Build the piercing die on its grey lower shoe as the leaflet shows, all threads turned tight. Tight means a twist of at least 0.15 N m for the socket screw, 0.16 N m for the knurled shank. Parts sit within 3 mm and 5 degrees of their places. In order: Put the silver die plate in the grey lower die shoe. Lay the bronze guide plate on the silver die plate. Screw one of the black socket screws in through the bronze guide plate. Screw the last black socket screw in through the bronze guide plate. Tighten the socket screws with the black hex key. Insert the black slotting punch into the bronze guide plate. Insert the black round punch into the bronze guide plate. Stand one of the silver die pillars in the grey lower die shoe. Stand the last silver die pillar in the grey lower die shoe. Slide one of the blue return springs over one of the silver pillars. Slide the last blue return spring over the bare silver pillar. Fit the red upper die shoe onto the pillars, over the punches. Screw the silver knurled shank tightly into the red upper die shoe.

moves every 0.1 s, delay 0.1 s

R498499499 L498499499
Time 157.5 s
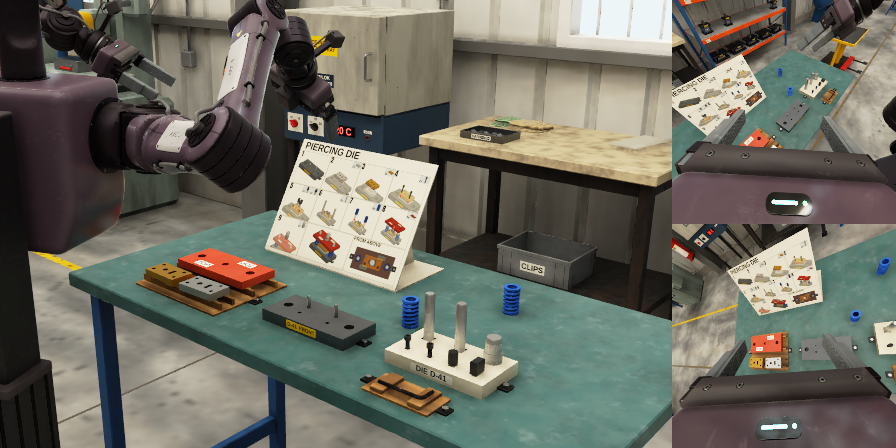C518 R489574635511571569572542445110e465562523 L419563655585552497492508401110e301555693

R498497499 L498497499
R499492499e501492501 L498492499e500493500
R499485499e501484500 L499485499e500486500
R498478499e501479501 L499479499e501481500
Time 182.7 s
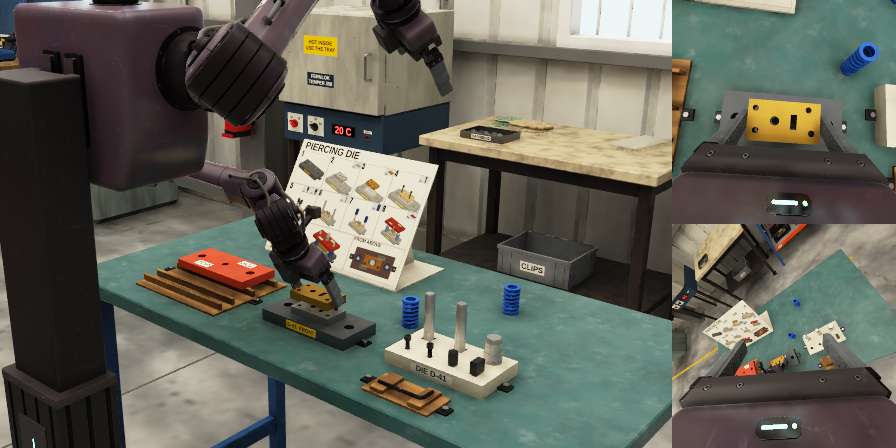C518 R536543579535571560547542423110e473532484 L492664640534586539575500434100e403600666

L499498500
L498499500
L498500501500501500500
L498501500
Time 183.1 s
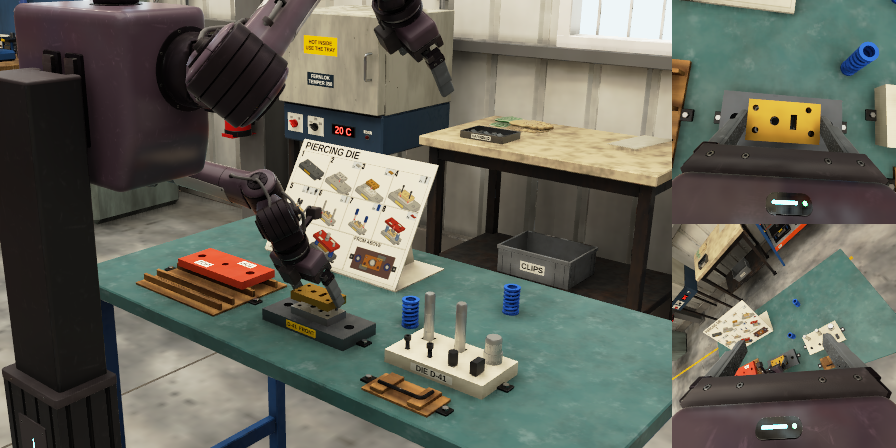C518 R536543579535571560547542423110e473532484 L493664640534586539575500434100e403600666

L498502500
L499502499
L499502499
L498502500
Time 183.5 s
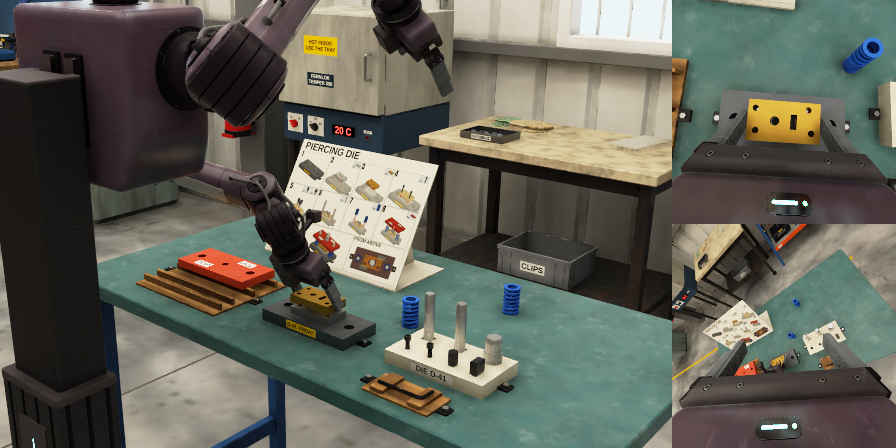C518 R536543579535571560547542423110e473532484 L493666640534586538575500434100e404599667

L499502500
L499502500
hold
hold
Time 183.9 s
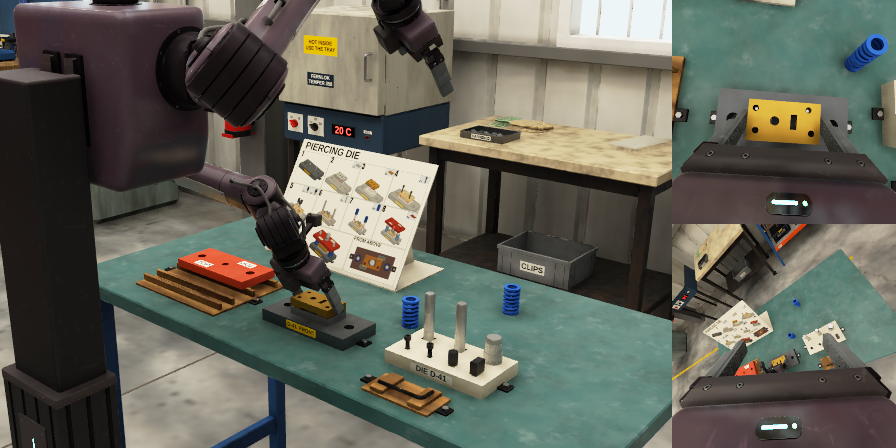C518 R536543579535571560547542423110e473532484 L493668640534586539575500434100e404599667

L499500500500500500510
hold
hold
hold
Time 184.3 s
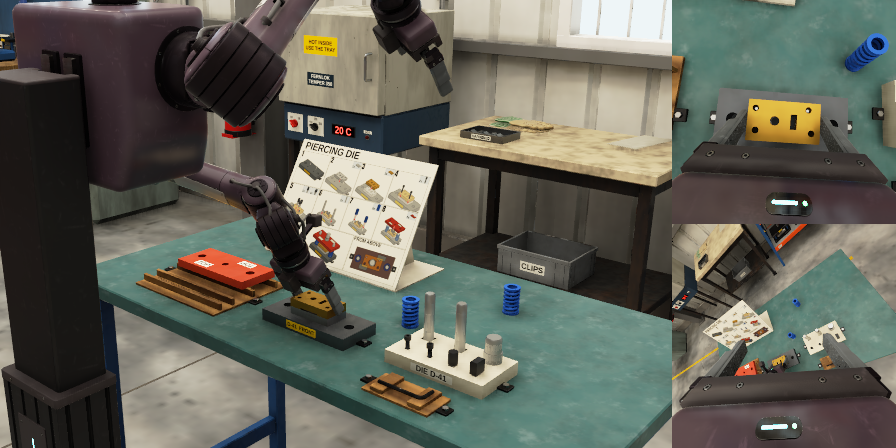C518 R536543579535571560547542423110e473532484 L493668640534586539575500434100e404599667

hold
L498500500
L498498500
L497488500
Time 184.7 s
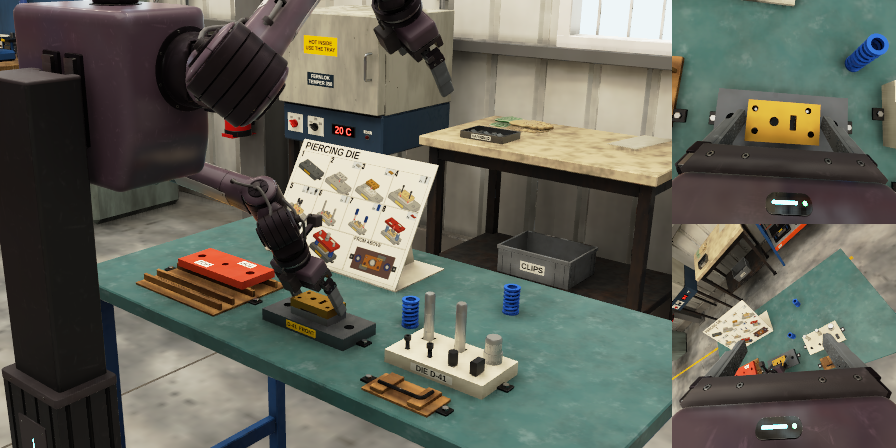C518 R536543579535571560547542423110e473532484 L493668640534586539575500434110e404599667

L496476501
L491464507500502500500
L482458515500504500500
L471462525500505500500
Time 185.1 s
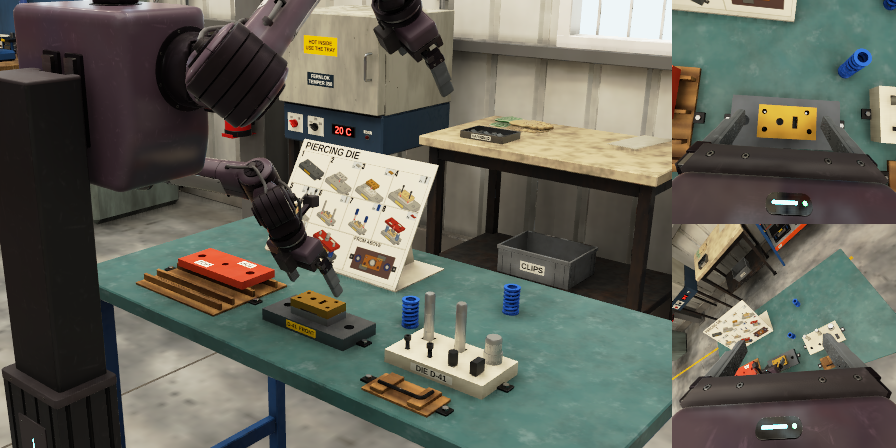C518 R536543579535571560547542423110e473532484 L490656642535586537573500432110e400602666

L463471534500505500500
L458480538500506500500e446509500
L456486539500506501500
L456490540500506501500
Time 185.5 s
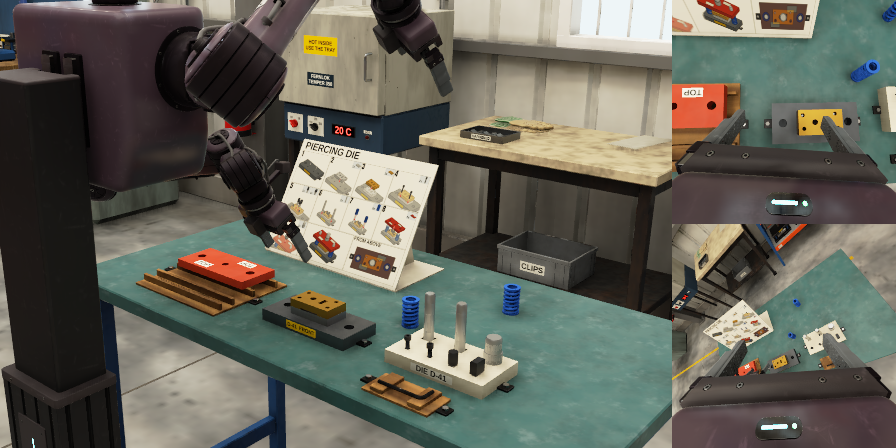C518 R536543579535571560547542423110e473532484 L472644659538586533566500425110e373608665

L456493540501506500500
L456494540501506500500
L458494538500505501500e453473519
L466496529499503501500
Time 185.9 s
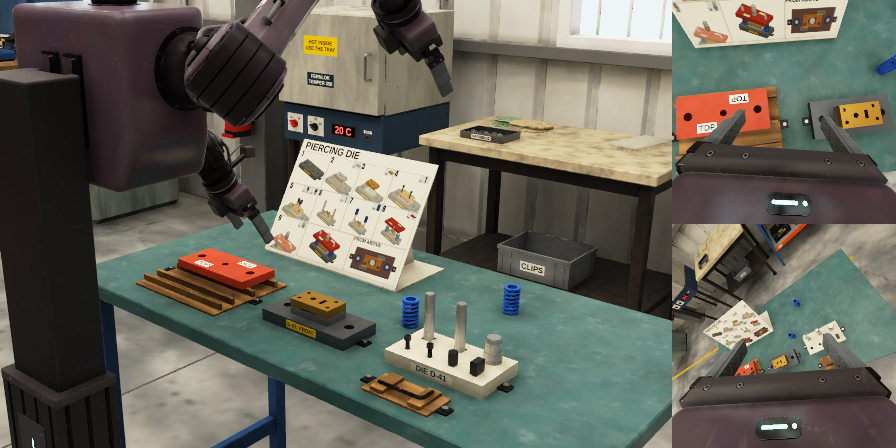C518 R536543579535571560547542423110e473532484 L455641674541586531560500420110e356601672

L477497519500502500500
L488498510
hold
hold
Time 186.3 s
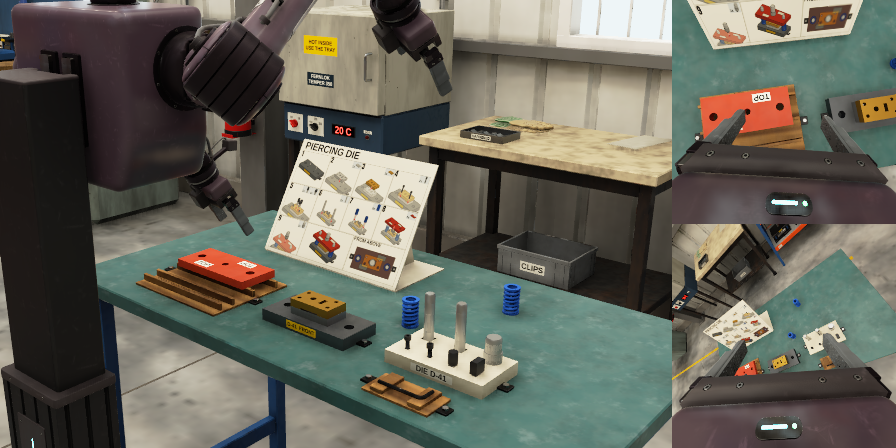C518 R536543579535571560547542423110e473532484 L447640682541586529558500418110e343592675

hold
hold
hold
hold
L498500500
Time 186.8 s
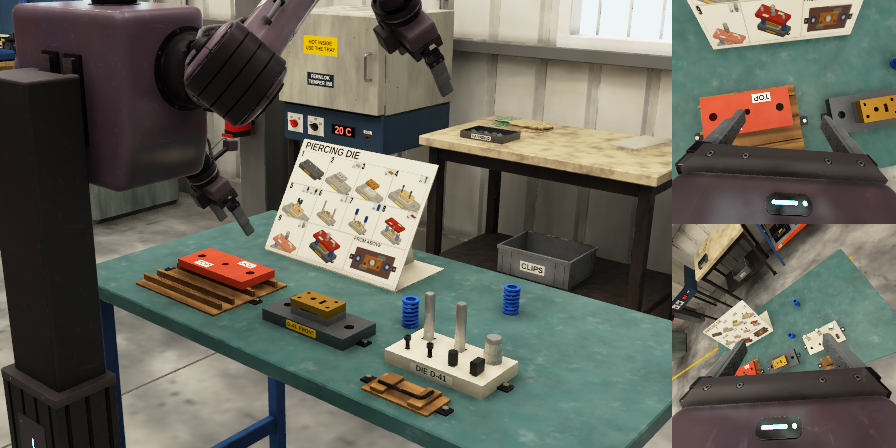C518 R536543579535571560547542423110e473532484 L447640682541586530558500419110e343593675

hold
hold
hold
R499500500
R503504504499498499500
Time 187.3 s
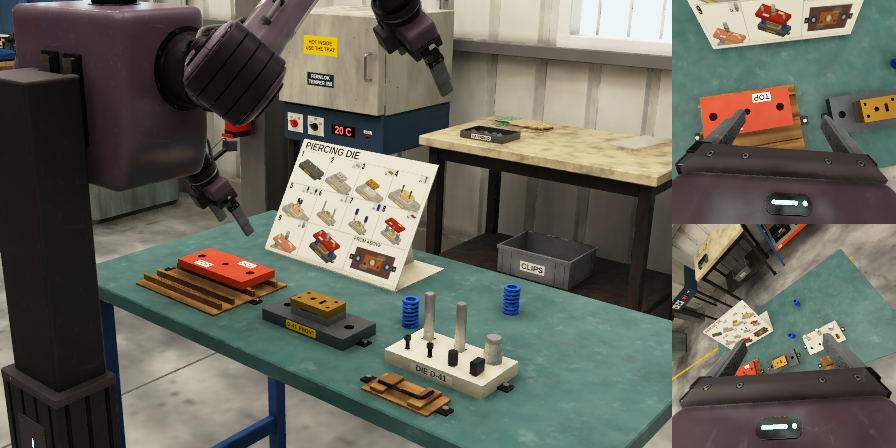C518 R536543579535571560547542423110e473532484 L447641682541586530558500419110e342592675

R508512511498496498500
R515521518497494497500
R520532525496491496500
R521544530496490495500
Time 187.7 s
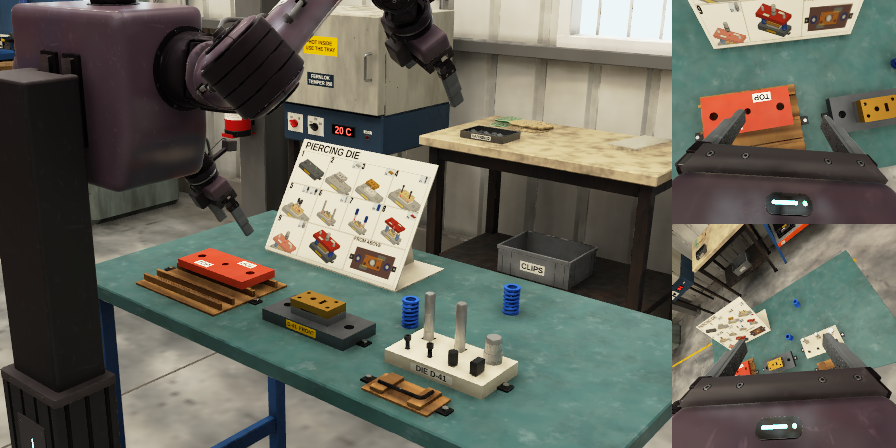C518 R541550585533573560554538425110e478530485 L447641682541586530558500419110e342592675

R519556533495489494500
R515567533494489494500
R507578531493490495500
R498586525492492495500e539510522
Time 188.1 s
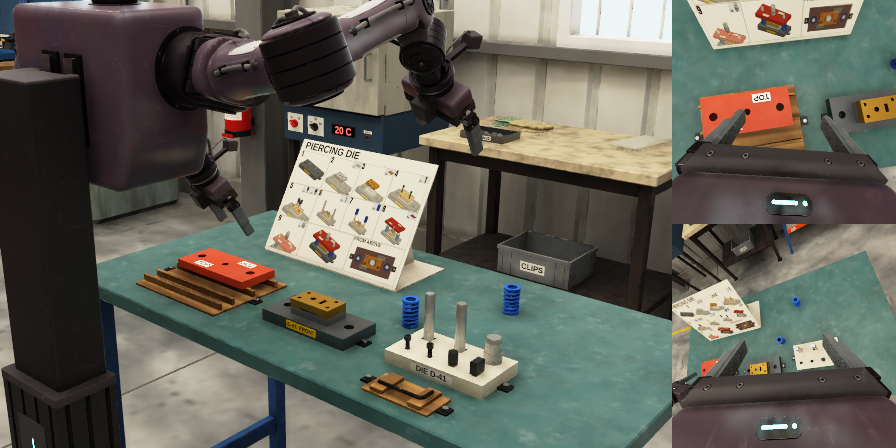C518 R550578600528576559569527433110e493528491 L447641682541586530558500419110e342592675

R489590516490493495500e537514523
R480589506489493496500e532514522
R473584497489494497500e527516521
R470574490489495497500
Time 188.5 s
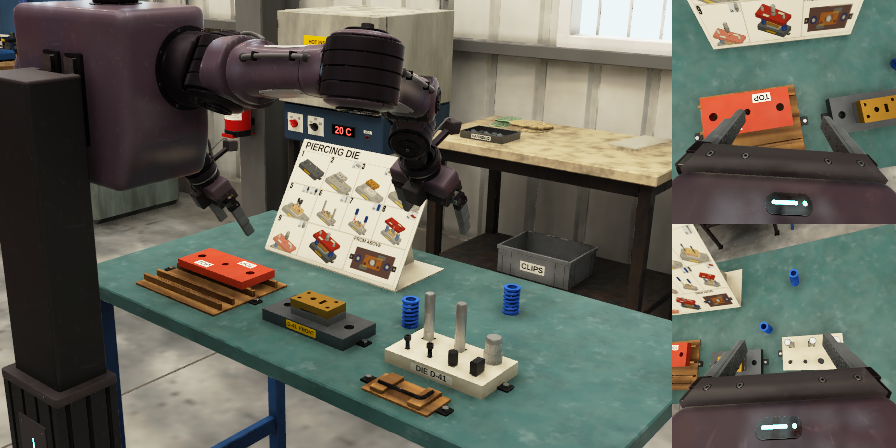C518 R544617606527582550577513438110e508533501 L447641682541586530558500419110e342592675

R470561486489496498500
R474546486491497499500
R480531488493498499500
R488516493496498499500
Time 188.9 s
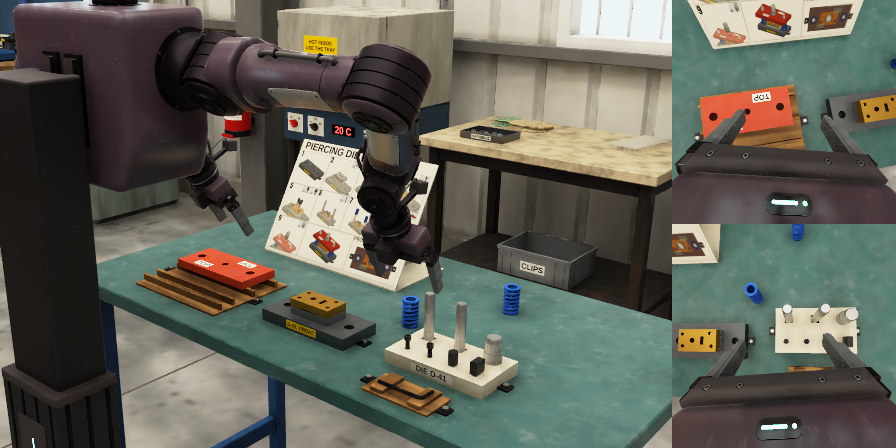C518 R533642600526588539581502441110e516539507 L447641682541586530558500419110e342593675

hold
hold
hold
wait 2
R498498499
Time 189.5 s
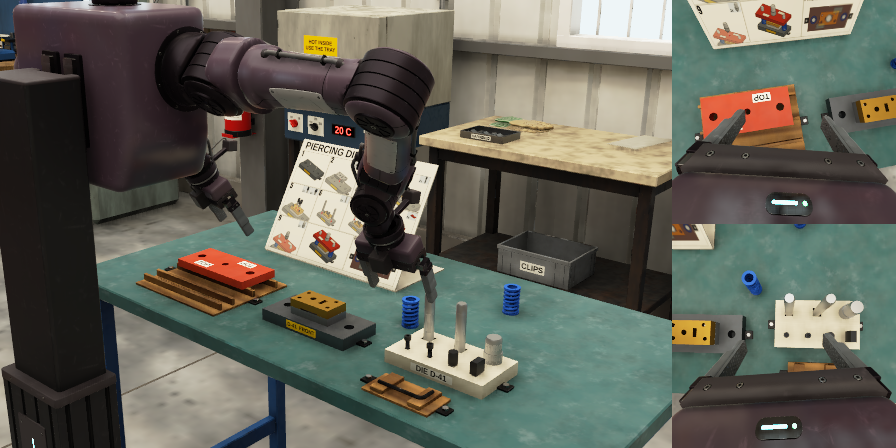C518 R531644599526589537582500442110e517541509 L447641682541586530558500419110e342593675

hold
hold
R499503501496496501460
R501508503492491503460
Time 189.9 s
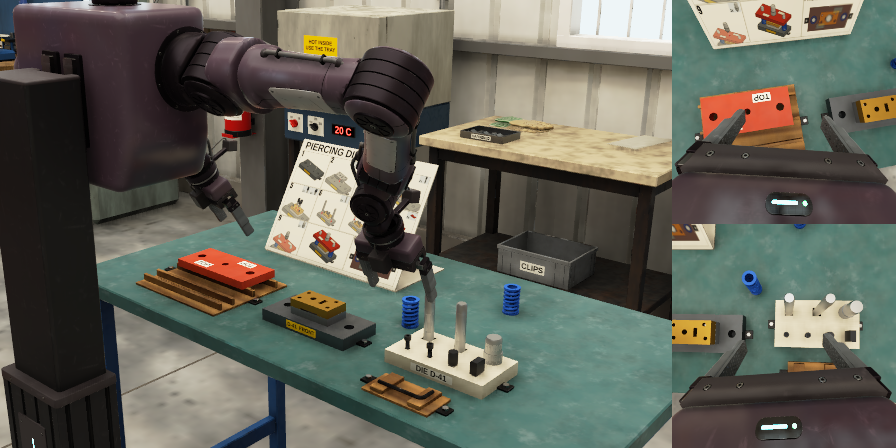C518 R531644599526589537582500443110e517540508 L447641682541586530558500419110e342593675

R502511504489485504460
R502512503486481505500
R502512501484479505460
R501511501483479505460e519517534
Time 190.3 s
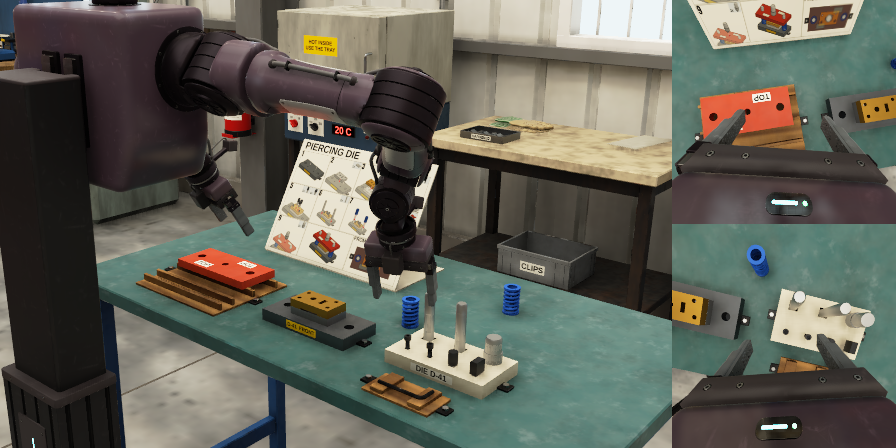C518 R533649601512596524594497465086e522547515 L447641682541586530558500419110e343593675

R500511501484480505460e517517538
R502512501485481505460
R500517500489487504469
R502518502495494501500
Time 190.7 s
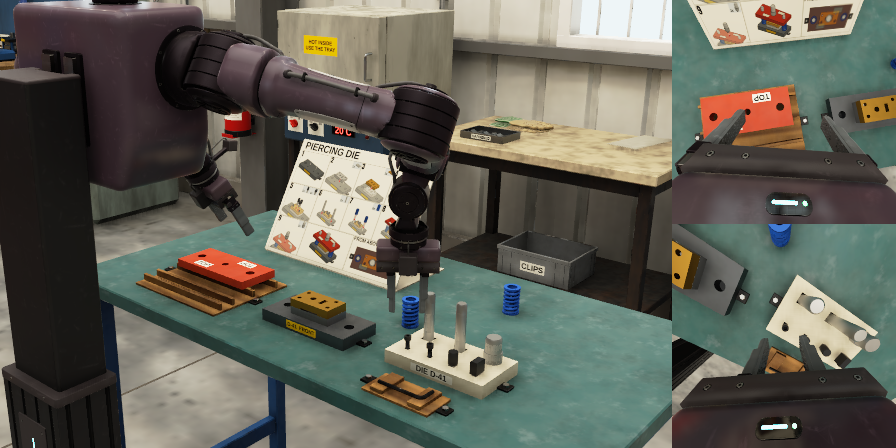C518 R534656601500600502600500496028e529556533 L447641682541586530558500419110e342592675

R501520500498498500500
R500521500
R500520500
R500518500
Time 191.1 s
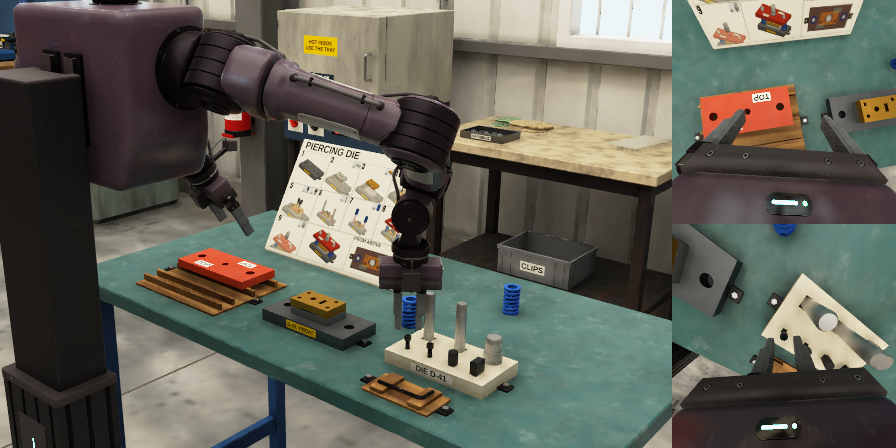C518 R534665602500600500600500498026e530559536 L447641682541586530558500419110e342592675

R499510501
hold
R499499499
hold
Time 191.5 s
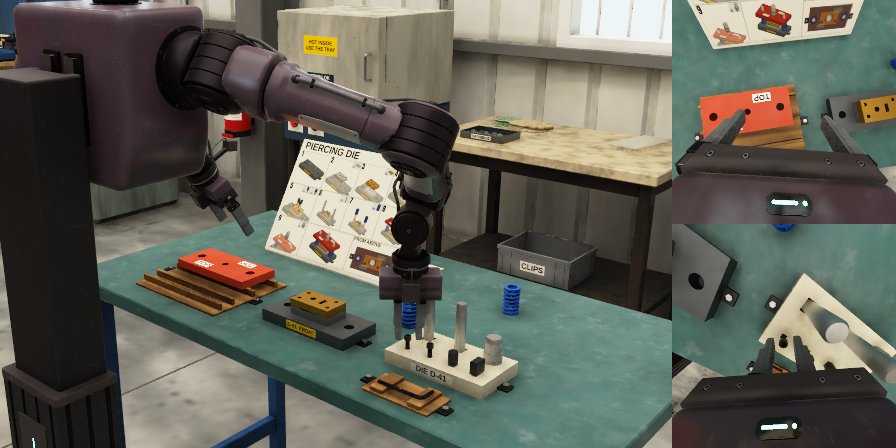C518 R534668602500600500600500498026e530561538 L447641682541586530558500419110e342592675

hold
hold
R499499500500500500474
hold
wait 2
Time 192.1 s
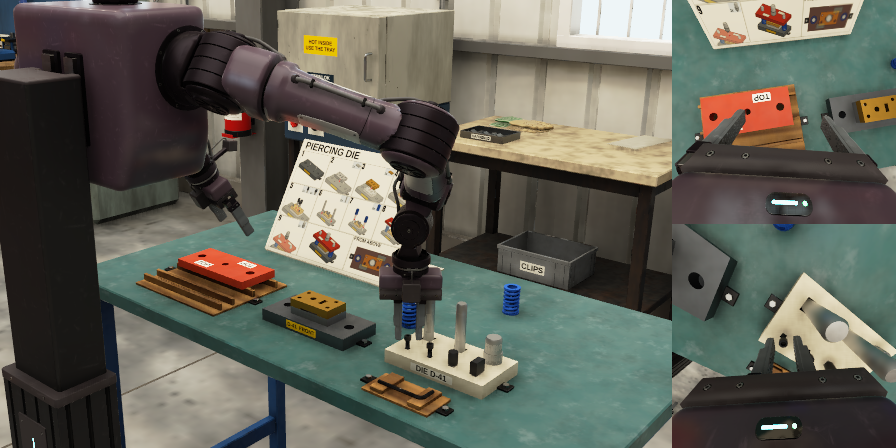C518 R534668602500600500600500498026e529561538 L447641682541586530558500419110e342592675

hold
hold
R499494499
R499483499
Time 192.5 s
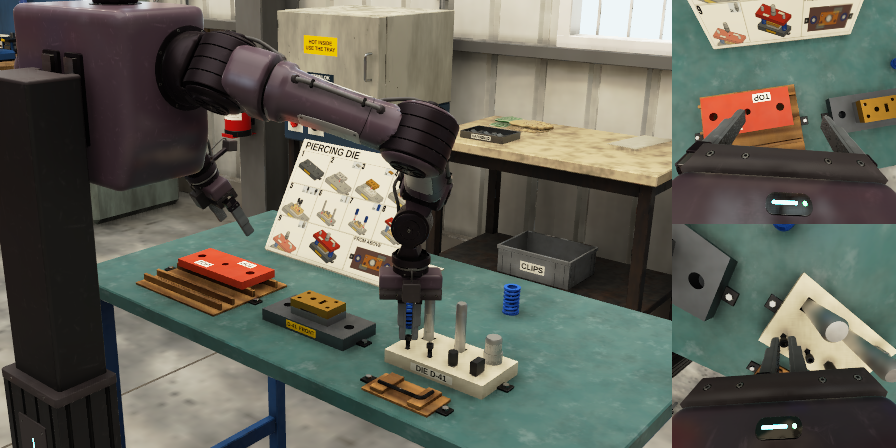C518 R534668602500600500600500498012e529561538 L447641682541586530558500419110e342592675

R495472503500495500500
R489464508500487500500
R479465516500478500500
R466470526500469500500
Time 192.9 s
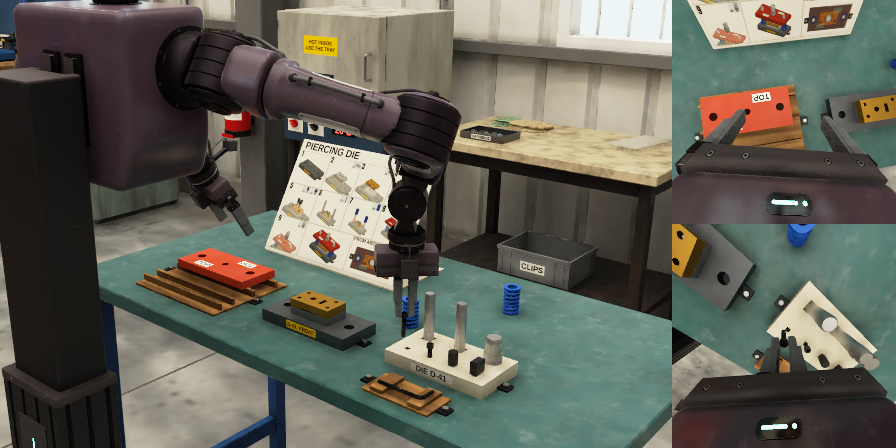C518 R532656604500600500599500511012e530558536 L447641682541586530558500419110e342592675

R458478532500462500500e507502534
R457485534500459500500e509494543
R457490534500457500500e509485550
R458492532500457500500e505482554
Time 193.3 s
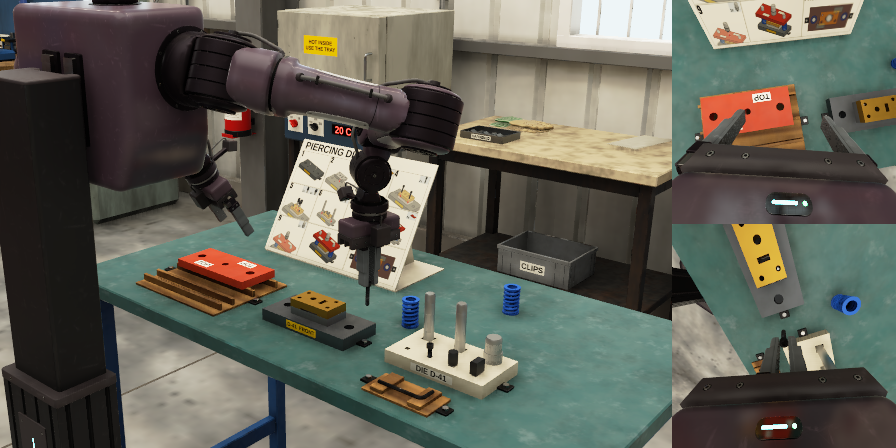C518 R512647620500600500570500571012e534554554 L447641682541586530558500419110e342593675

R458495531500458500500e499486556
R456497533500458500500e494489558
R455501534500460500500e489490559
R455508533500464500500e483498557
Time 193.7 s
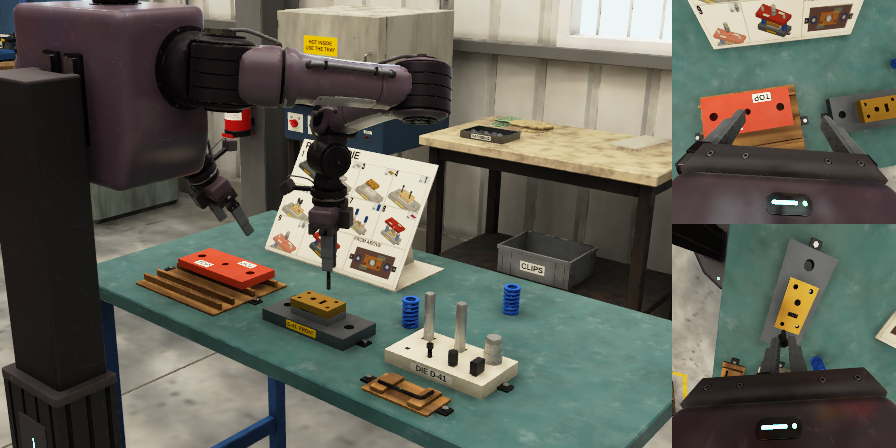C518 R495646633500600500521500598012e533550573 L447641682541586530558500419110e342592675

R464514527501472500500
R479519515501483501500
R492517505500492501500
hold
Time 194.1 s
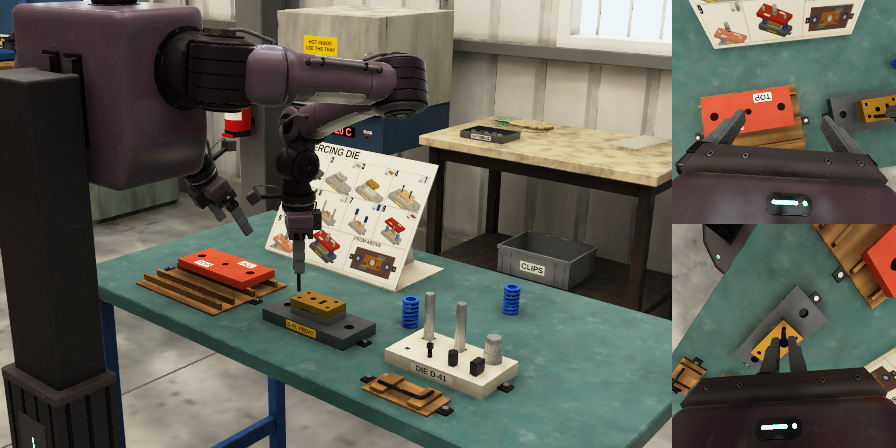C518 R482653643500600499485500599012e526551592 L446641682541586529558500419110e342593675

R500501498 L500499498
hold
hold
hold
